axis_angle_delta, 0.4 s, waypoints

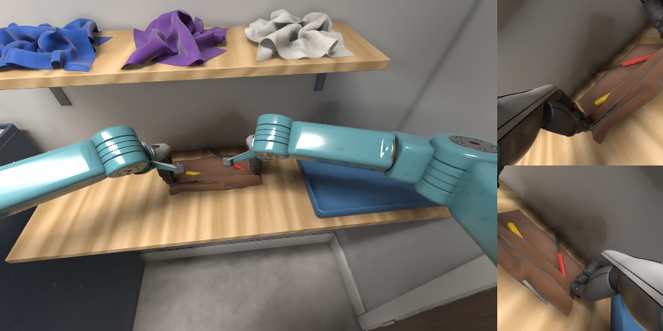R 569 -74 35, 0 0 -100, 100 0 0, 0, tips 14 45 124, 21 49 125, 4 45 125. L 561 154 36, 0 0 -100, -100 0 0, 0, tips 14 -41 125, 21 -45 124, 7 -49 126. Base. Camera 167 -9 491, 67 -8 -74, -12 -99 0

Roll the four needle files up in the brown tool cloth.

right position: -0.6 0.1 1.3; rotation: -0.13 0.96 -0.24 0.1; thumb: 0.3 1.1 -0.5; index: -0.1 -0.9 -0.4; middle: 0.1 -0.1 -0.2
left position: -0.4 -0.1 1.3; rotation: 0.58 -0.73 0.35 0.1; thumb: 0.4 -2.9 -1.3; index: -0.2 1.4 -0.7; middle: -0.2 0.9 -0.5
base: 0.0 0.0 0.0
